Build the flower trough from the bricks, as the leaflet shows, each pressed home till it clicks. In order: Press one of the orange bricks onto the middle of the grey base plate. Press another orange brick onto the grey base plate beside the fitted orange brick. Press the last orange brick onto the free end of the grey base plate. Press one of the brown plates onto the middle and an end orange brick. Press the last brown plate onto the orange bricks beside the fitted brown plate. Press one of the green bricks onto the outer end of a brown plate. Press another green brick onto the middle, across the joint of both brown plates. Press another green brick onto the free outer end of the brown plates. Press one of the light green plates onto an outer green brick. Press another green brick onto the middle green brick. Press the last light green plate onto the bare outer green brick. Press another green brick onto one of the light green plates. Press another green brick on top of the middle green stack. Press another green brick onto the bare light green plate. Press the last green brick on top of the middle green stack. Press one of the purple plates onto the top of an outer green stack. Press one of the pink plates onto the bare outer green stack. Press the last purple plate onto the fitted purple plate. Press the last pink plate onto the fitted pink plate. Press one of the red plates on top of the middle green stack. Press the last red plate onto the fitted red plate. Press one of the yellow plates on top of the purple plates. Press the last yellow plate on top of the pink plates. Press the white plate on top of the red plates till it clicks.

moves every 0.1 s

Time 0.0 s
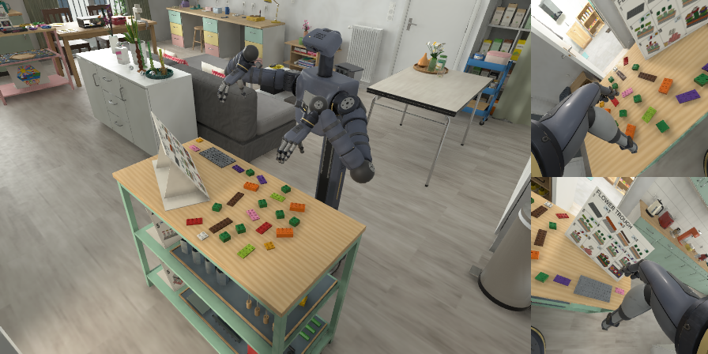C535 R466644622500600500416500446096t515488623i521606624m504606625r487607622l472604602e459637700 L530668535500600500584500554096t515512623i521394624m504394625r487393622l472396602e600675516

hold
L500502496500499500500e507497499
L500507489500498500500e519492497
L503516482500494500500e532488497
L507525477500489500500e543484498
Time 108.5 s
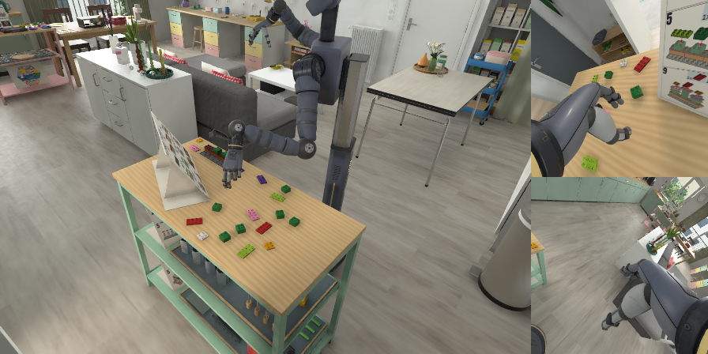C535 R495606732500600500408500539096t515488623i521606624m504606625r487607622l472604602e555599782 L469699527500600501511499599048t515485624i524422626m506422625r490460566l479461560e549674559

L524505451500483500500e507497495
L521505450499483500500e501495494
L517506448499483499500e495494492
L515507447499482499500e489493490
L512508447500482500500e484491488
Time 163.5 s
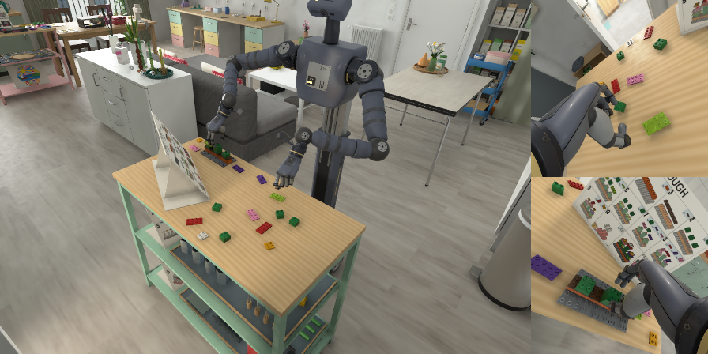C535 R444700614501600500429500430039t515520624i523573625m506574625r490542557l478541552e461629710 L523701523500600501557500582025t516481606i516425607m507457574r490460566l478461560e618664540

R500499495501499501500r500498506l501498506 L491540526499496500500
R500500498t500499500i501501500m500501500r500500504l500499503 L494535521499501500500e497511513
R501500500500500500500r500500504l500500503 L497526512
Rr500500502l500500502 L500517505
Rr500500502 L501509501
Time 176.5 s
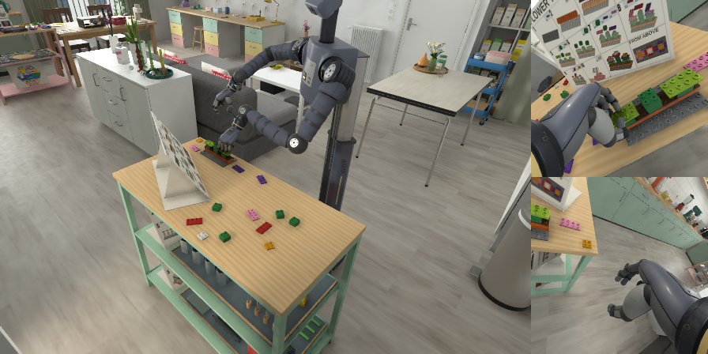C535 R443693697500600500402500481048t515515624i524578625m506578625r490540566l479539560e512628767 L456707604493599508572499570005t517469606i518442608m507457574r490460566l479461560e541674569

L500510500t500496500i500505500
L501514500t500497501i500504501
L502518499t500497501i500504501
L502521499t500497501
L502525500e503503499
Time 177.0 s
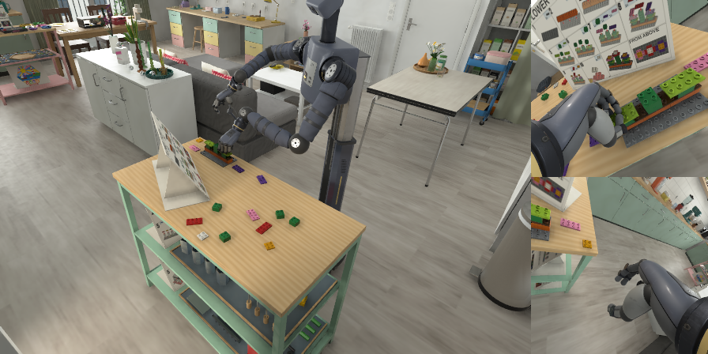C535 R444693697500600500402500481048t515515624i524578625m506578625r490540566l479539560e512628767 L455709604490599509571501570000t518463604i519448606m507457574r490460566l479461560e542674569

Lt500498502
L503523501
L503517501
L503510501t500499503
L502503501i499497503
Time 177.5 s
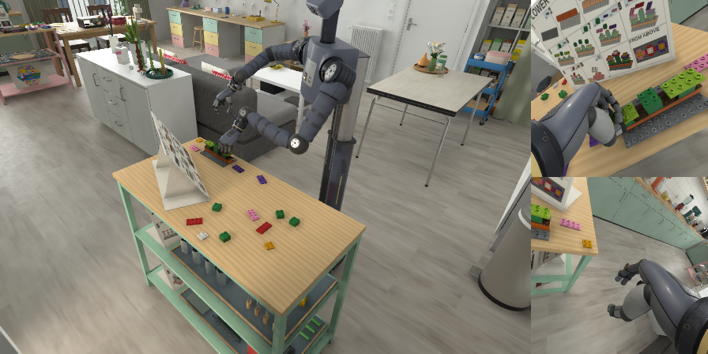C535 R444693697500600500402500481048t515515624i524578625m506578625r490540566l479539560e512628767 L455709604491599509571501570000t518461604i519448606m507457574r490460566l479461560e541674568

L502496501t500498502
L502493501t500497502
L501493500t500501500i500500501
L500496500t500497498i501505498m500500499r500500499l500500499
Lt501493495i502509495m500500497r500500497l501500497
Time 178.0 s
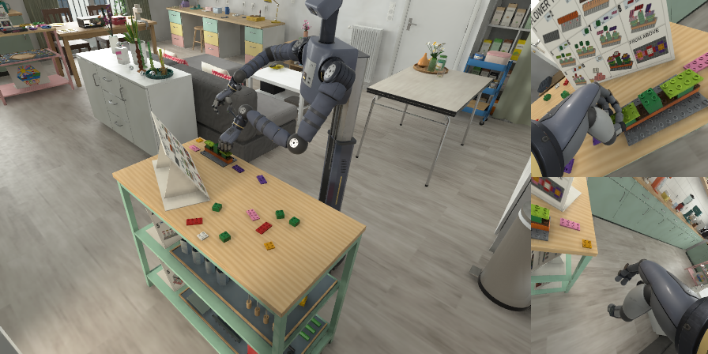C535 R443693697500600500402500481048t515515624i524578625m506578625r490540566l479539560e512628767 L456706604493599508572499570000t518460606i519447608m507457574r490460566l479461559e540674568

Lt501490494i502511493m500500497
Lm500500497r500500497l501499497
L500499500i501509494m500500497l500500498
L501495500t501498499i500503497m500500499l501500500
L502491498499500500500t499510501i498488500m500500503r500500502l500500502
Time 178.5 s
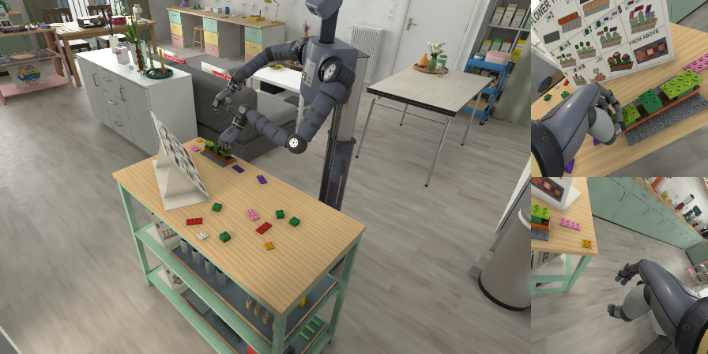C535 R443693697500600500402500481048t515515624i524578625m506578625r490540566l479539560e512628767 L456706604493599508572499570000t517459606i520448607m507457569r490460562l479461556e540674568

L508491489499499499500t498521501i497479500m500500505r500499503l500500503
L515492478499498499500t499520501i497479501r500500502
L523495467499496499500r500500502l500500502e519500474
L528497459500494499500e524499470
L529500455500493498500e528499470
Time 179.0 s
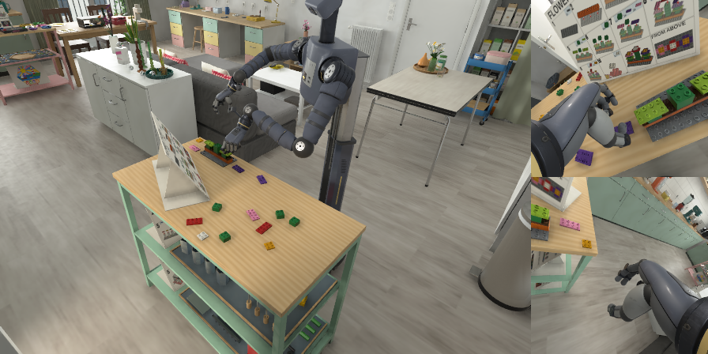C535 R443693697500600500402500481048t515515624i524578625m506578625r490540566l479539560e512628767 L465702591494600507567499574024t517480606i516425608m507457574r490460566l479461559e548674558

L528501455500492498500t500501500e529498472
L527502455499490498500e529497474
L527502455499489498500e529495476
L527502455499489498500e529494477
L527502455499488498500e528492478
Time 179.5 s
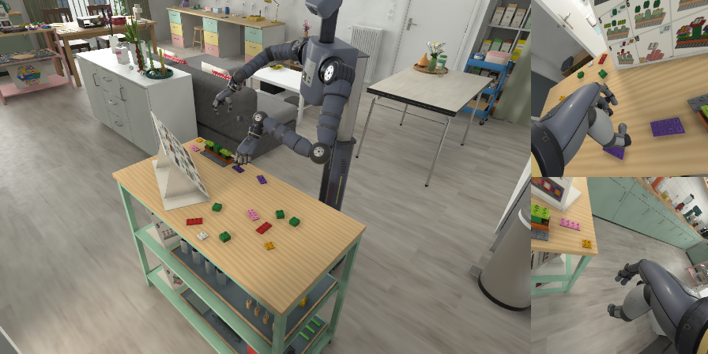C535 R443693697500600500402500481048t515515624i524578625m506578625r490540566l479539560e512628767 L481703567496600505553498585025t517481606i516425608m507457574r490460566l479461559e564672544

L527502455500487499500
L526502455500486499500
L526503454499485498500
L527502454499485498500
L527502455499485498500e524486484
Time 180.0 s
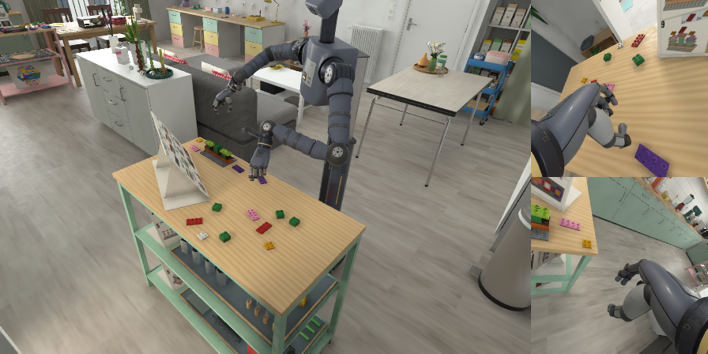C535 R443693697500600500402500481048t515515624i524578625m506578625r490540566l479539560e512628767 L496704542497600504529497596025t517481606i516425608m507457574r490460566l479461559e580666535

L527502455499484498500e522486485
L527503455499484499500e522487488
L527503455499484499500e521487490
L527503455499483498500e519487491
L526503456499484499500
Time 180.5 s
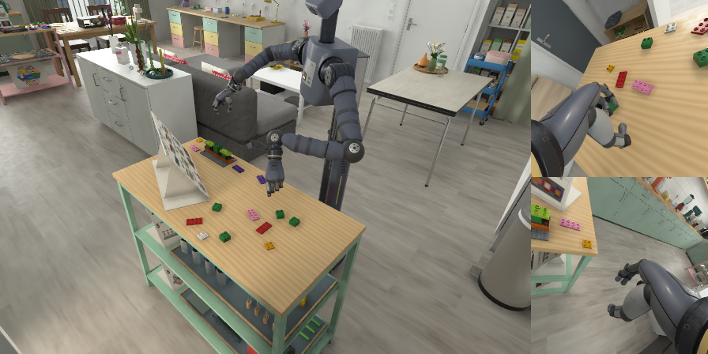C535 R443693697500600500402500481048t515515624i524578625m506578625r490540566l479539560e512628767 L511705518498600502499498600025t517481606i516425608m507457574r490460566l479461559e592659529

L523503460499486499500
L519503467499488499500
L514503477499493499500
L509503485499497499500
L504501493
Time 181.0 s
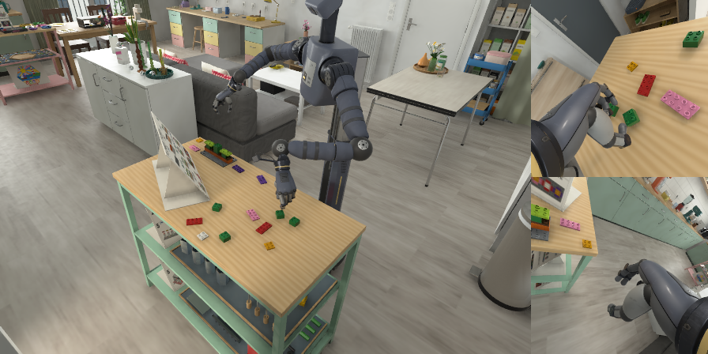C535 R443693696500600500402500481048t515515624i524578625m506578625r490540566l479539560e512628767 L521707502500600501481499598025t517481606i516425608m507457574r490460566l479461559e597655527

L501500498
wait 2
Lt500500501i500499502m499500501
Lt501505508i500493510m499499512
Lt501514516i501481517m498486535
Lt500525515i505475513m499463546
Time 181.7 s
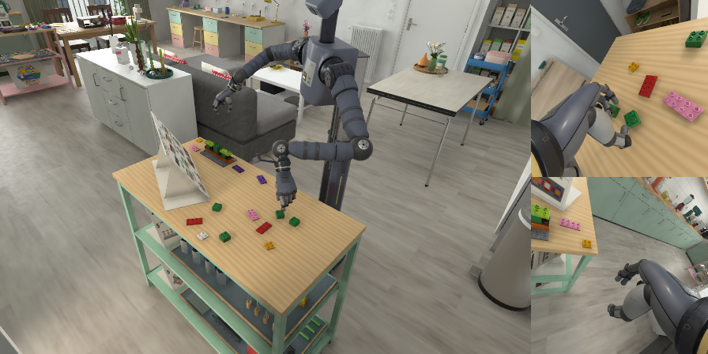C535 R443693696500600500402500481048t515515624i524578625m506578625r490540566l479539560e512628767 L521707502500600500481500598037t518487616i516415620m505455591r490460566l479461559e597655527

Lt499524508i507480505m501443536
Li506491500m502458516
Lt498507498i503497499m502473501
Lt498503499
Lm500494499
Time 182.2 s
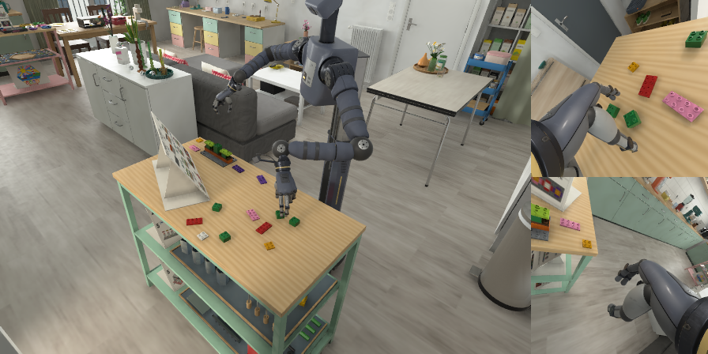C535 R443693696500600500402500481048t515515624i524578625m506578625r490540566l479539560e512628767 L521707502500600500481500598096t515511623i523395624m507396625r490460566l479461559e597655527

Lt500495501i500503501m500503500
L501502500t500483501i500515501m500512500
L501504500i500516501m500512500
L500509500499501499500t500488500i500512500m500512500
L500514500t500487500i500512500m500512500
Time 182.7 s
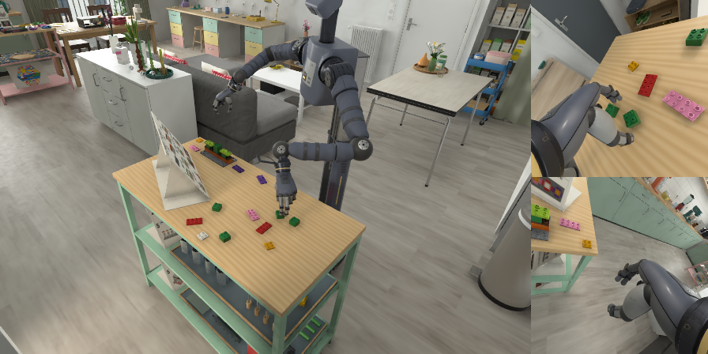C535 R443693696500600500402500481048t515515624i524578625m506578625r490540566l479539560e512628767 L521709502500600500482500598071t515495624i523411625m507408625r490460566l479461559e597656528

L500517500t500492500i500511500m500512500
L500518500t500493500i500505500m500506500
L500515500i500503500m500505500
L500510500t500497500m500501500
L500505501t500500501m500502500
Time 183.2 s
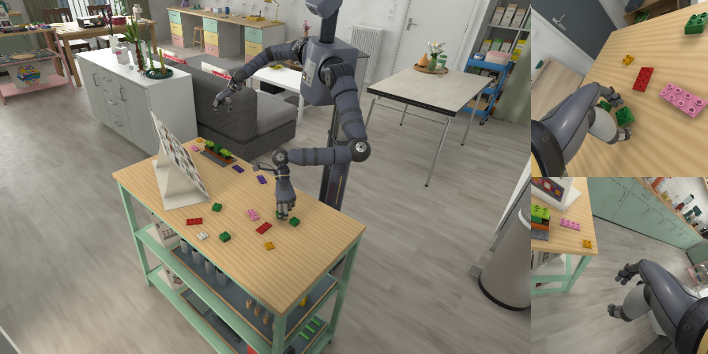C535 R443693696500600500402500481048t515515624i524578625m506578625r490540566l479539560e512628767 L521717502501600499482501598050t515485624i523421625m507420625r490460566l479461559e597659530

Lt500496500i500503500m500503500
Lt500499500i501500500m500502500
Li500499500
Lt500498500i500503500m500503500
Lt500495500i500505500m500505500
Li500505500m500505500
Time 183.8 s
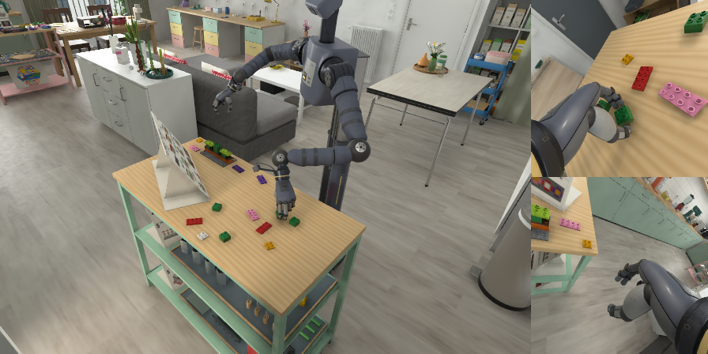C535 R443693696500600500402500481048t515515624i524578625m506578625r490540566l479539560e512628767 L521718502501600499482501598044t515483625i524424626m506424625r490460566l479461559e597659530

Lt500495500i500505500m500505500
Lt500496500i500505500m500505500
Lt500496500i500505500m500505500
Lt500495500i500505500m500505500
Lt500500499i500506500m500505500
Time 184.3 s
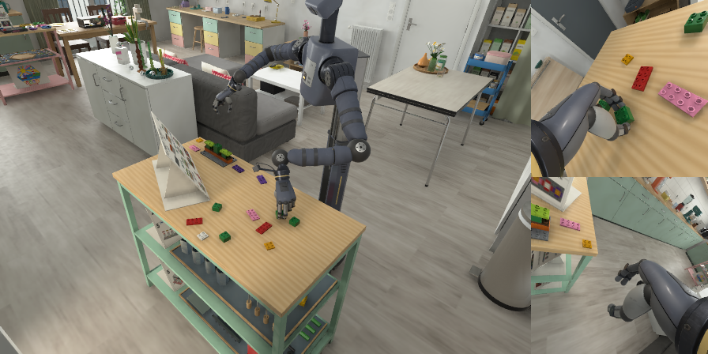C535 R443693696500600500402500481048t515515624i524578625m506578625r490540566l479539560e512628767 L521718502501600499482501598030t515476625i524432626m506431625r490460566l479461559e597659530

Lt500496499i500502499m500502499
Lt501486497i499505498m500505498r500500498l500500498
Lt502475493i499508497m499508496r500500497
Lt502474492i498511497m499510496l501500497
Li498512497m499511496r500500497
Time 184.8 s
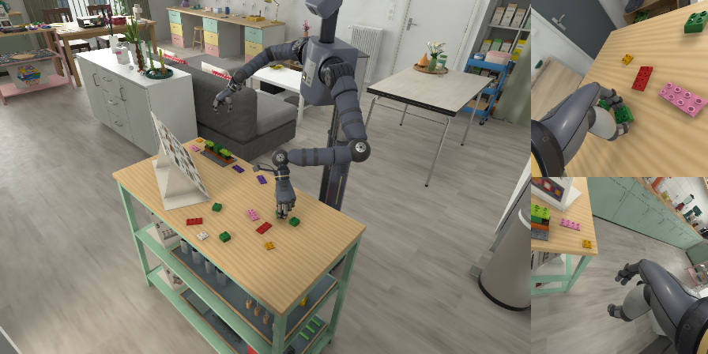C535 R443693696500600500402500481048t515515624i524578625m506578625r490540566l479539560e512628767 L521718502501600499482501598026t515474624i524433625m506433625r491460563l479461557e597659530

Lr500500497l501499498
Ll500500498
Li499513496r499500497l500500498
hold
Lr500499497l500499498
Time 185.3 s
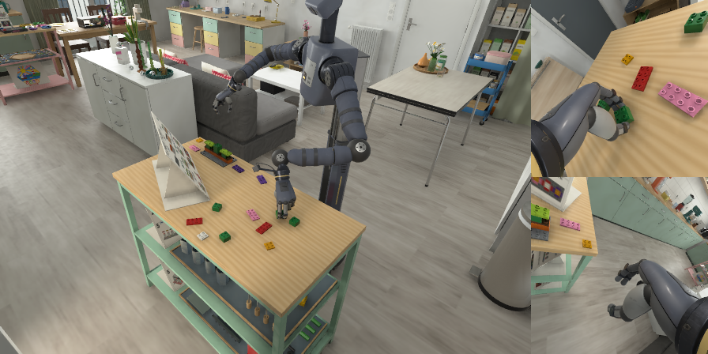C535 R443693696500600500402500481048t515515624i524578625m506578625r490540566l479539560e512628767 L521718502501600499482501598026t515474624i524433625m506433625r490460559l479460554e597659530

L500494500e500496496
L498487502e499494494
L489485512500503500500r499499498l500499498
L479487525500506500500
L471489535500509500500
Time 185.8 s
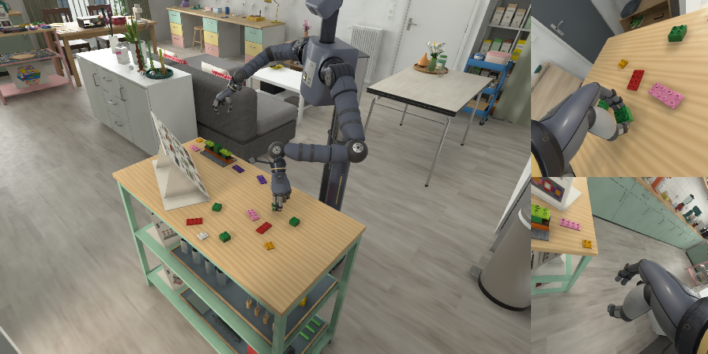C535 R443693696500600500402500481048t515515624i524578625m506578625r490540566l479539560e512628767 L515711509500600499488501599026t515474624i524433625m506433625r490458556l478459551e594659529

L468490540501512500500
L468491542501513500500
L469492542500514500500
L470492543500515500500e474508509
L470492544501515500500e474507509
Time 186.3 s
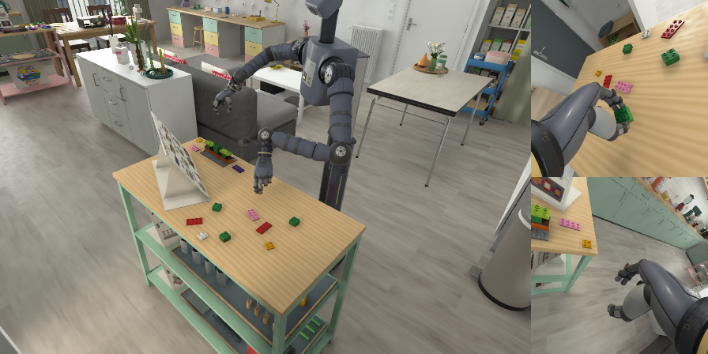C535 R443693696500600500402500481048t515515624i524578625m506578625r490540566l479539560e512628767 L497707531501600499514500599026t515474624i524433625m506433625r490458556l478459551e580665534

L471493544501515501500e473509512
L471493545500515501500e473509514
L472493545500515500500
L473493545501515500500
L474494546501514500500
